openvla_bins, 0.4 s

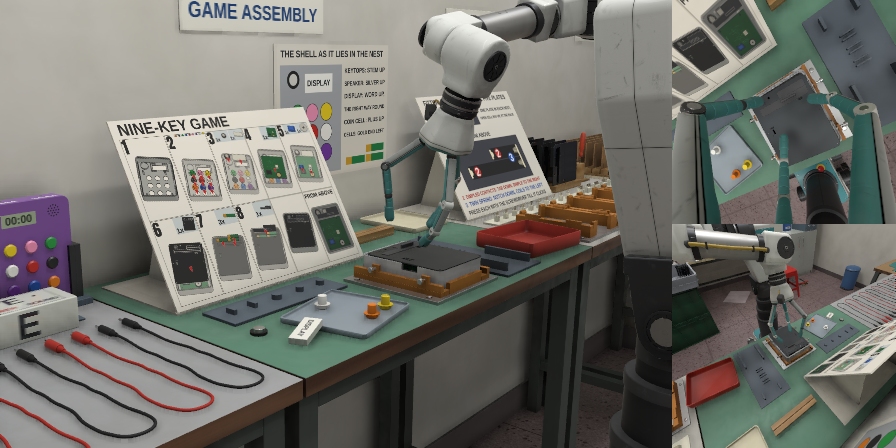R 128 4 1260, -28 86 43, 93 35 -10, 75, tips 0 -41 195, 40 23 199, -38 22 198. Camera 1151, 1 -98 -22

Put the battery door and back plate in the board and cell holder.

127 128 130 136 83 100 55 128 141 111 116 122 104 140 121 107
